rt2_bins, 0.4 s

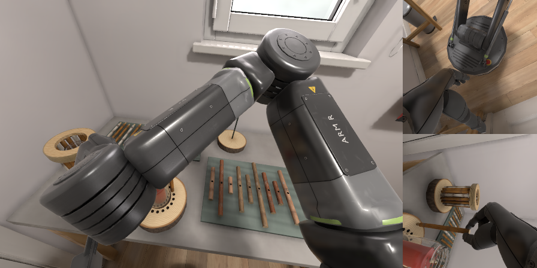R 424 33 990, 61 -37 -70, 56 83 6, 0, tips 15 36 125, 16 57 126, 7 45 63, -10 43 56, -22 41 51. L 220 263 639, 16 45 -88, 38 79 48, 96, tips 15 12 123, 21 -106 124, 4 -106 125, -13 -107 122, -28 -104 102. Base. Head -24 32. Camera 158 -35 1271, 68 -35 -65, -40 -91 7

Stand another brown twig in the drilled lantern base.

0 131 112 127 131 127 128 255 128 128 128 128 128 128 128 128 128 128 128 128 128 128 128 128 128 128 128 128 128 0 128 128 128 128 128 128 128 128 128 128 128 128 128 128 128 128 128 128 128 128
